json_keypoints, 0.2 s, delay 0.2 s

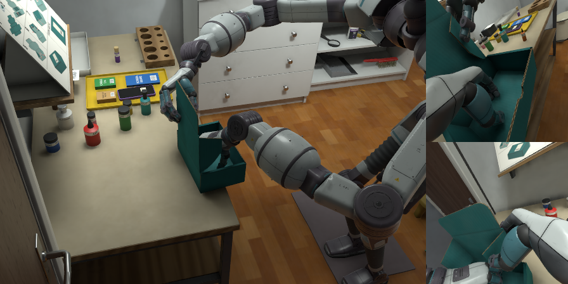R 817 -91 985, -10 84 -53, 99 12 1, 33, tips 20 22 153, 30 76 155, 6 76 155. L 738 -10 823, 0 0 -100, -79 61 1, 38, tips 21 -28 153, 29 -85 154, 6 -87 154. Base. Camera 1041 1092 1913, -20 -73 -66, -97 25 2
{"right": {"points": [829.3, -191.8, 1048.9, 790.8, -94.0, 985.2, 843.6, -87.4, 985.5], "thumb": [20.4, 22.4, 153.3], "index": [29.7, 76.2, 154.8], "middle": [6.3, 75.8, 154.7]}, "left": {"points": [738.9, -10.8, 942.6, 715.3, 7.6, 822.8, 761.4, -28.3, 822.4], "thumb": [20.9, -27.6, 152.8], "index": [29.4, -85.4, 153.7], "middle": [5.8, -87.3, 154.0]}, "base": [0.0, 0.0, 0.000]}

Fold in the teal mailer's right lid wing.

{"right": {"points": [831.7, -186.2, 1046.8, 809.6, -86.2, 983.3, 829.5, -83.8, 983.4], "thumb": [23.9, 57.0, 144.6], "index": [29.1, 56.5, 147.6], "middle": [6.4, 66.0, 150.2]}, "left": {"points": [739.1, -9.4, 928.6, 716.9, 7.9, 808.6, 761.0, -26.3, 808.5], "thumb": [21.8, -30.6, 152.8], "index": [29.4, -87.0, 154.4], "middle": [5.8, -87.0, 154.2]}, "base": [0.1, -0.1, 0.000]}
